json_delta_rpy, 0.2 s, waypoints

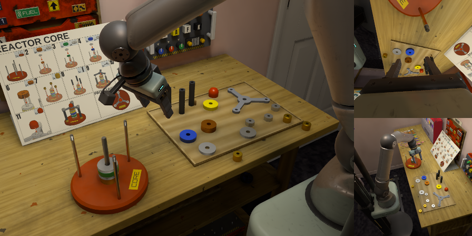R 408 272 1022, 17 -41 -90, 93 36 0, 65. Base. Camera -211 582 1479, 70 -42 -58, -51 -86 1

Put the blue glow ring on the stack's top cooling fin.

{"arm": {"position": {"x": 8.8, "y": -47.0, "z": -8.9}, "rotation": {"roll": 8.5, "pitch": 3.2, "yaw": -1.8}}, "base": {"forward": 0.0, "left": -0.2, "turn_left": 0.0}}
